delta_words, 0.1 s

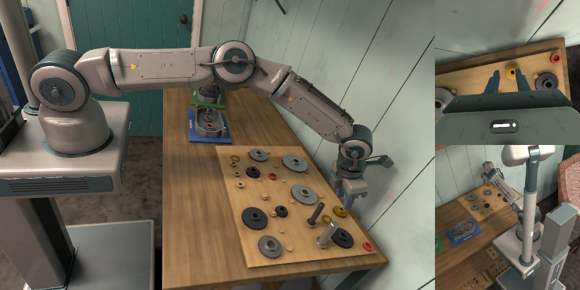R 461 503 480, 34 94 3, 5 1 -100, 34. Base. Camera 1341, 9 59 80, 99 -15 0

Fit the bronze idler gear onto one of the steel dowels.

R right 9 down 5 near 7 cw 1 B500500500
